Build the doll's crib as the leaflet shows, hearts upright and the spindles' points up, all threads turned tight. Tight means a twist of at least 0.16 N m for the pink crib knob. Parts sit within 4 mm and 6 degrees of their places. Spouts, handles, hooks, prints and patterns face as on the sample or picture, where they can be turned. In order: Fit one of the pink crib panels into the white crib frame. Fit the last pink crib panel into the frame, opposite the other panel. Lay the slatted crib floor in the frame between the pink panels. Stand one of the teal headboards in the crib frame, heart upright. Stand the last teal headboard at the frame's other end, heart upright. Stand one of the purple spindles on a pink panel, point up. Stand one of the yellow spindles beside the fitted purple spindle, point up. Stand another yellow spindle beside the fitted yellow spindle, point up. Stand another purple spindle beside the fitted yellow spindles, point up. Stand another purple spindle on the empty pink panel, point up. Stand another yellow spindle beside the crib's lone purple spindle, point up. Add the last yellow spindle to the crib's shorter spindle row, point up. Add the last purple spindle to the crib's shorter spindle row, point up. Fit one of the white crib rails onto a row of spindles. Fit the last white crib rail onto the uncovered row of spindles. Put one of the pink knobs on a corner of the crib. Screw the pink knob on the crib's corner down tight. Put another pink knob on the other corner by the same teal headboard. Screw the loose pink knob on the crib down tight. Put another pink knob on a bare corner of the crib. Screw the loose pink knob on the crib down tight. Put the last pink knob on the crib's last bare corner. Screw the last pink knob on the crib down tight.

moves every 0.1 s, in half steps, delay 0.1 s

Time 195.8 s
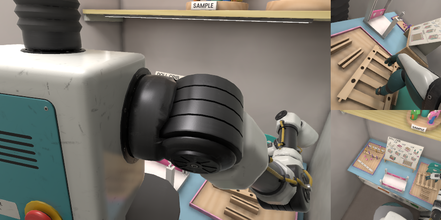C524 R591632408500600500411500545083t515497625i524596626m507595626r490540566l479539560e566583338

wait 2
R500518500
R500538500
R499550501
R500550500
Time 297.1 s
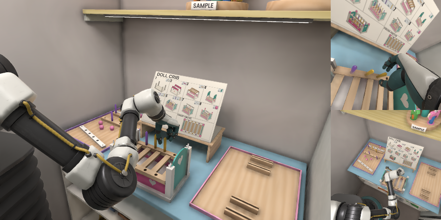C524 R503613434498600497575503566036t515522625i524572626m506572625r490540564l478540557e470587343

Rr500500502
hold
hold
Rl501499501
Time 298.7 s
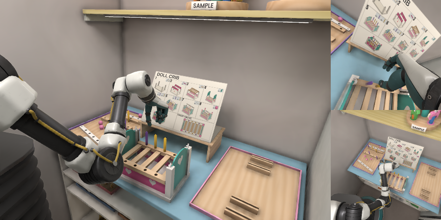C524 R488600454497600498564504576037t515521625i523572626m506572625r490540566l479539560e452596373

R426504588501474501500
R426510588501472501500
R428514587503472500500
R426518586503472500500
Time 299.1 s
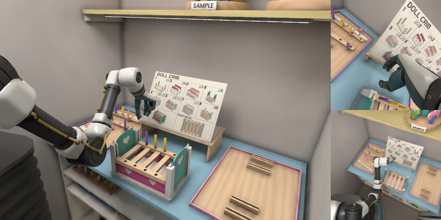C524 R474601471496600498550504587037t515521625i523572626m506572625r490540566l479539560e437596390

R426520588503470497500
R431524587503470497500
R435528589503470497500
R437532589503472497500
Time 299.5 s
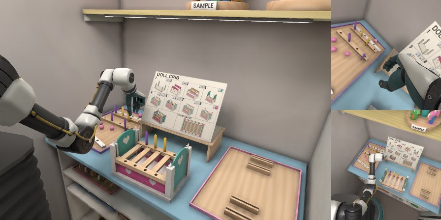C524 R460606488497600498531502595037t515521625i523572626m506572625r490540566l479539560e425591401

R439536590503474497500
R445540582503476497500
R452544573503480497500
R466544555503484497500
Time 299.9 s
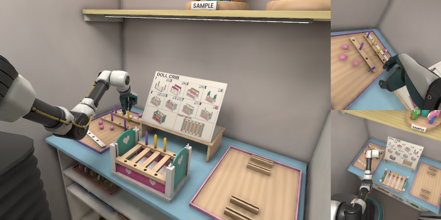C524 R450613505499600499515501599037t515521625i523572626m506572625r490540566l479539560e419584410

R477542534
R489532518503496500500
R497518506
R500506500
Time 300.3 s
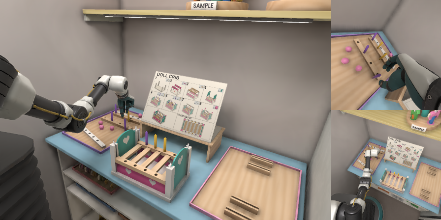C524 R447619510500600500510500600037t515521625i523572626m506572625r490540566l479539560e418581413

hold
hold
hold
R499516501t500507500i500494500m500495500
R498532504
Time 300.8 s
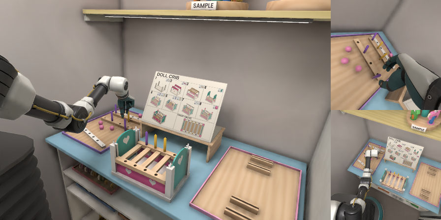C524 R447620510500600500510500599035t515522625i523571626m506572625r490540566l479539560e419581412

R498544504i500494500m500495500
R500544503t500506500i500494500m500495500
R499538501t499505500i500494500m500495500
R499532499t499505500i500494500m500495500
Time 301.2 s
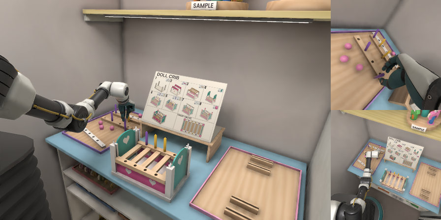C524 R447628511500600500510500599019t515530625i523563626m506565625r490540566l479539560e419581413

R499518499t500506500i500494500m500495500
Rt500506500i500494500m500495500
Rt500506500i500493500m500495500
Rt500506500i500493500m500495500
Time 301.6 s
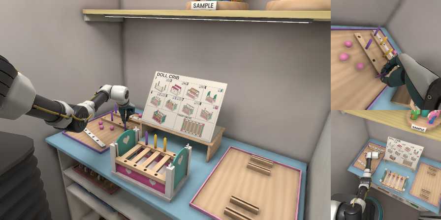C524 R447631511500600500510500599007t515536625i524557626m506559626r490540566l479539560e419581413

Rt500502499i500498499m500495500
Rt500503499i500498499m500499500
Rt501509497i499495498m500498498r500500499l500500499
Rr500500497l500500498
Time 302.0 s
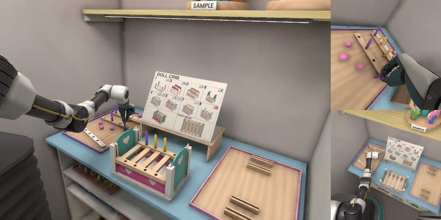C524 R447631511500600500510500599004t515537625i524555626m506557626r490540566l479539559e419581413

Rt501508498l500500497
Rm500497499r500500497
hold
R497490500r500501498l500501498
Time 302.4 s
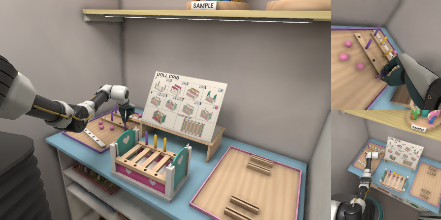C524 R447631511500600500510500599003t515538625i524554626m506558626r491540562l479539557e419581413

R497468500
R500440494
R506414489500502500500
R518402475500506500500
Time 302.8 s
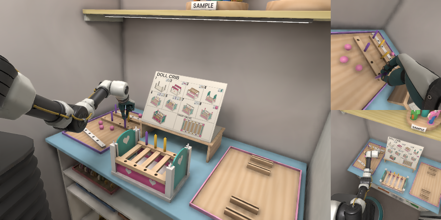C524 R448621511500600500511500599003t515538625i524554626m506558626r491541561l479540555e419581412

R533398459503510500500
R547410441503516500500
R559424431503520503500
R568440423503524503500
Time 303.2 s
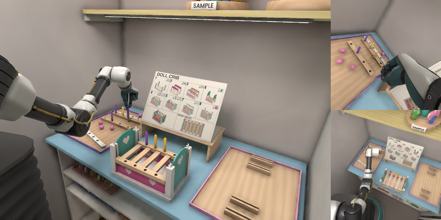C524 R456602501499600503520498598003t515538625i524554626m506558626r491541561l479540555e423585409

R576452417503526503500
R579462415501530501500
R583470416501532501500
R585476418501534501500
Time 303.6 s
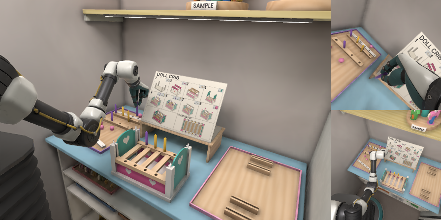C524 R472594485499600505539496592003t515538625i524554626m506557626r491541561l479540555e434590400

R588482418500536500500
R588486418500538500500
R588492418500538500500
R585498415499538499500
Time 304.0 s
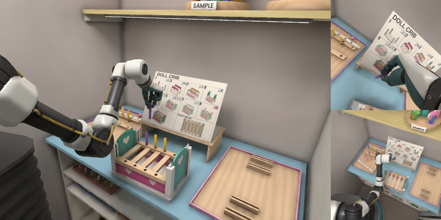C524 R489591469499600506561496579003t515538625i524554626m506557626r491541561l479540555e449591388

R579504412499538499500
R574510406497538500500
R567516401496536501500
R558526397496532501500
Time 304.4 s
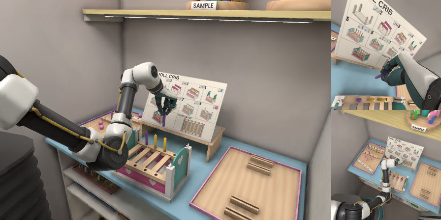C524 R504592451501600504578497562003t515538625i524554626m506557626r491541561l479540555e463590370

R548536395494528500500t502507498m500496498
R533542405496524501500
R521544425496518501500
R511540450497510503500
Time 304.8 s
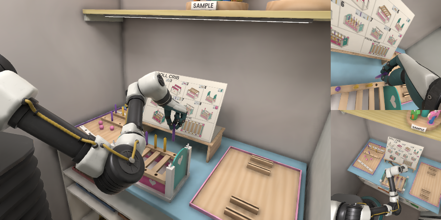C524 R512600433501600501588498548002t515538625i524554626m506557625r491541561l479540555e476580345

R504534469497506503500
R502528485
R500528492
R499524496
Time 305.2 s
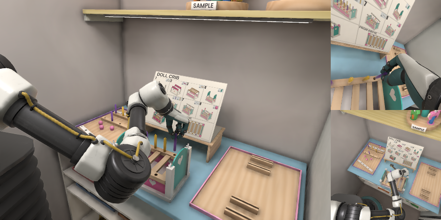C524 R513606428500600500589500546002t515538625i524554626m506557625r491541561l479540555e478576338

hold
hold
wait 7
R499502501
hold
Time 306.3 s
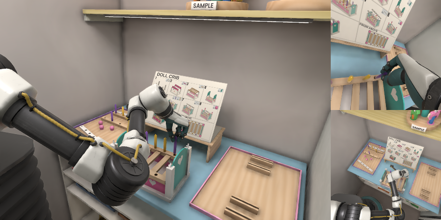C524 R513607428500600500589500546002t515538625i524554626m506557625r491541561l479540555e477577338

hold
R499500501
hold
hold
hold
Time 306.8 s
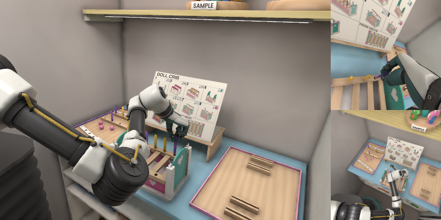C524 R513607428500600500589500546002t515538625i524554626m506557625r491541561l479540555e477578338

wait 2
R497508500500500497500
R496514498502500496500
R496518498
R497516500
R499520501
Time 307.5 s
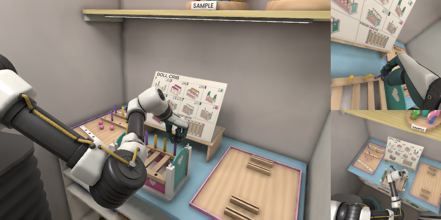C524 R513610428501600501589498546002t515538625i524554626m506557625r491541561l479540555e475580338

R499520501
R497514500
R497506500
hold
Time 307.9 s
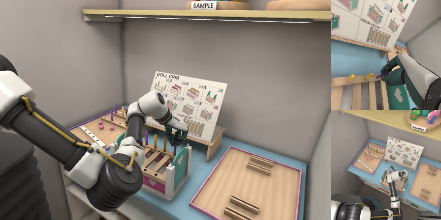C524 R513613428501600501589498546002t515538625i524554626m506557625r491541561l479540555e474582338

hold
hold
Rt500503499i500498499m500498499
Rt500499500i500499500m500499500
Rt500498500i500502500m500502500
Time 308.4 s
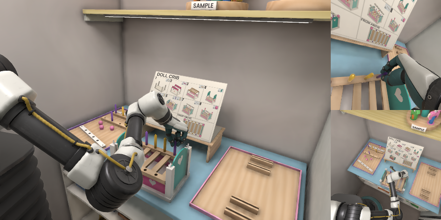C524 R513613428501600501589498546003t515538625i525554626m507557625r491541561l479540555e474582338

Rt500496500i500505500m500505500
Rt500490500i501515501m500511500r500500501l500500501
Rt500484499i500520499m500520499r500500502l500499502
Rt500487500i500520498m500520499r500499503l500499503
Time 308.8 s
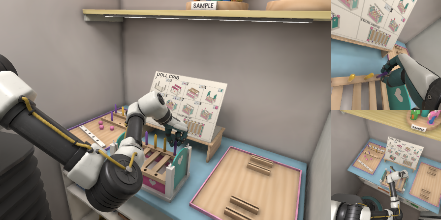C524 R513613428501600501589498546018t515531625i525563627m507565625r491541561l479540555e474582338

Rt500493499i498508498m500506500r500499503
Ri499500500m500497501l500500502
Rr499500502
Rl500500501
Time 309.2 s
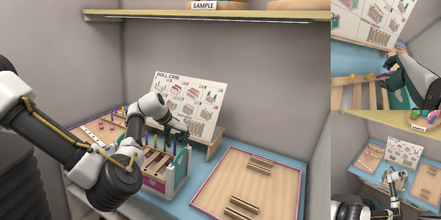C524 R513613428501600501589498546038t515522624i524574625m507575625r491540565l478539558e474582338

hold
hold
hold
R499492501
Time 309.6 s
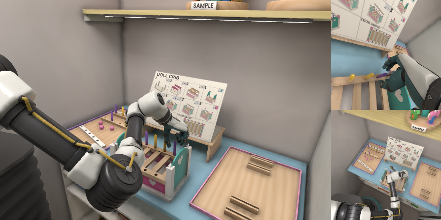C524 R513613428501600501589498546036t515521624i524573625m506573626r490540566l478539559e474582338

R499480501
R499464501
R497452500
R497450500
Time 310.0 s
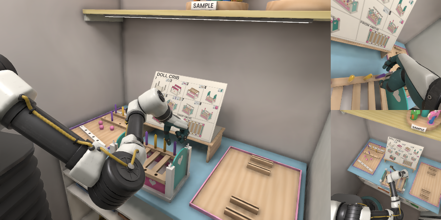C524 R513608428501600501589498546036t515521624i524573625m506573626r490540566l478539559e477577338

R497458500
R499472499
R497486500
hold
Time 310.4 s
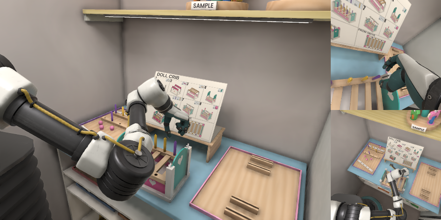C524 R513600428501600501589498546036t515521624i524573625m506573626r490540566l478539559e481571337

hold
hold
hold
hold
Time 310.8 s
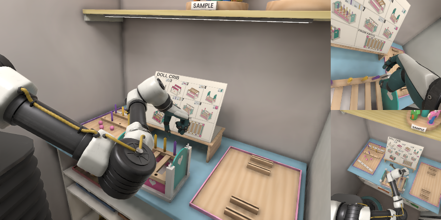C524 R513600428501600501589498546036t515521624i524573625m506573626r490540566l478539559e481571337

hold
R497482503
R494460505501500499500
R484438515501498499500
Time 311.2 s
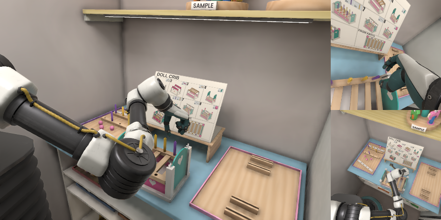C524 R513598428501600501589498546036t515521624i524573625m506573626r490540566l478539559e482569337

R473432524501496499500
R470444532503492500500
R473466533501492499500
R482486522
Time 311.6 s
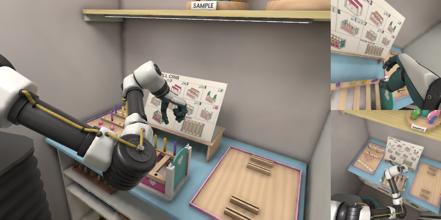C524 R508586433502600503587497549036t515521624i524573625m506573626r490540566l478539559e479576348

hold
hold
hold
hold
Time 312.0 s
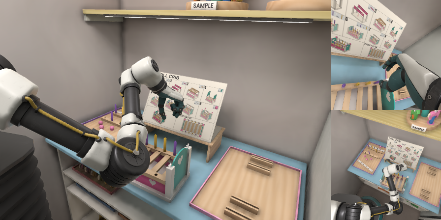C524 R507585435502600503587497550036t515521624i524573625m506573626r490540566l478539559e477579351

hold
B501499506
B503497517
B505495531
B507494543
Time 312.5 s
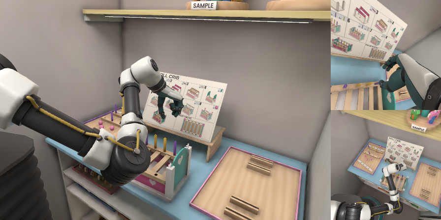C524 R505585440502600503585497552036t515521624i524573625m506573626r490540566l478539559e478579357

B509493552
B510491561
B511490569
B513489575
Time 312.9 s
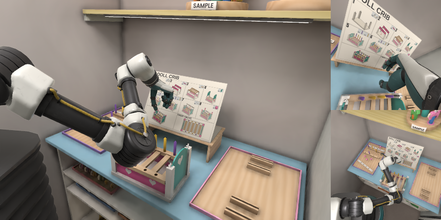C524 R493585465502600503575497566036t515521624i524573625m506573626r490540566l478539559e480579380

R498502501 B514489578
B514489580
B513489579
B512489576
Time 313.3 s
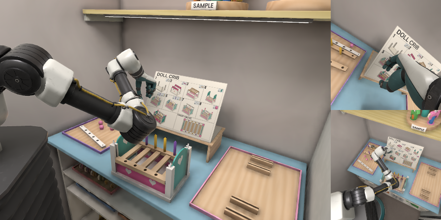C524 R471586496501600503559497581036t515521624i524573625m506573626r490540566l478539559e477579411

B512490571
B511491563
B509492555
B507494545
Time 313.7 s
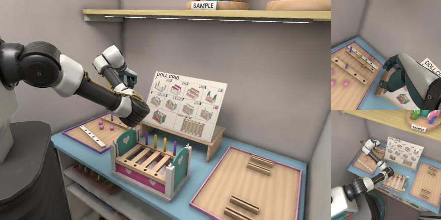C524 R445586518500600503541497591036t515521624i524573625m506573626r490540566l478539559e469579434

B505496533
B503497521
hold
hold
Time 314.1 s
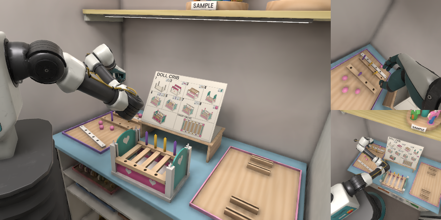C524 R433586526500600503533497594036t515521624i524573625m506573626r490540566l478539559e464579443

hold
hold
hold
R481504520500494500500
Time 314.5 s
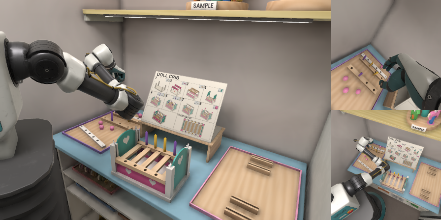C524 R433585525500600504533497594036t515521624i524573625m506573626r490540566l478539559e465579442

R465510543502486502500
R454528571500480502500
R462546589500480500500
R470562601498480498500
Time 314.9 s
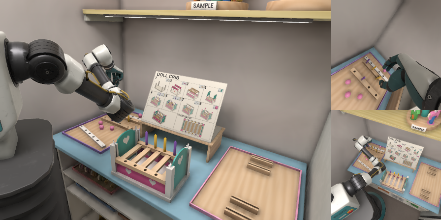C524 R427589535499600503524497597036t515521624i524573625m506573626r490540566l478539559e447586449

R481568603498482498500
R486576594498486498500
R488582584500490498500
R492584566500492498500
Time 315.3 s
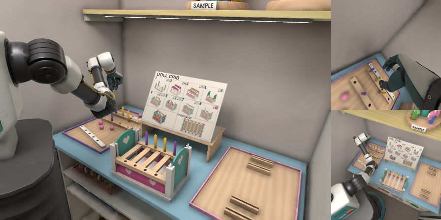C524 R424602555499600500513500599036t515521624i524573625m506573626r490540566l478539559e431584457

R495580546
R499570524
R500556510502500500500
R502532502
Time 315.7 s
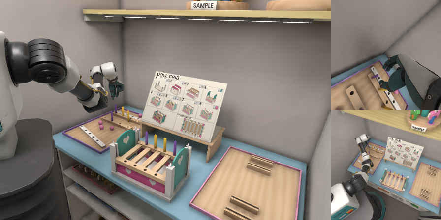C524 R422617563500600500510500599036t515521624i524573625m506573626r490540566l478539559e425582460

hold
hold
hold
hold
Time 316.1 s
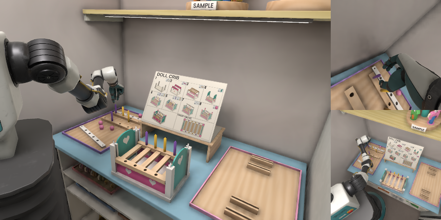C524 R423620563500600500510500599036t515521624i524573625m506573626r490540566l478539559e425583460

hold
hold
R500500496
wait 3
R500516500t500504501i500495500m500494500
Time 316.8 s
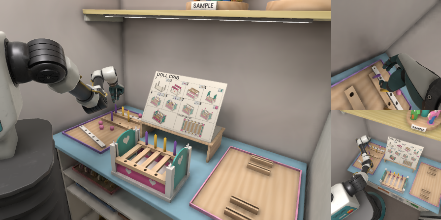C524 R423620563500600500510500599036t515521624i524573625m506573626r490540566l478539559e425583459

R498532504
R496544504t500504500i500495500m500494500
R496542502t500506500i500494500m500494500
R498538500t500506500i500495500m500494500
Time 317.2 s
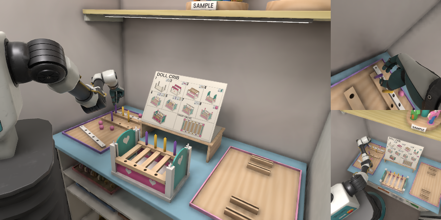C524 R423627564500600500510500599025t515526625i524567626m506566626r490540566l478539559e423583460

R500530498t500505500i500494500m500494500
R500518498t500505500i500494500m500494500
Rt500506500i500494500m500494500
Ri500494500m500494500
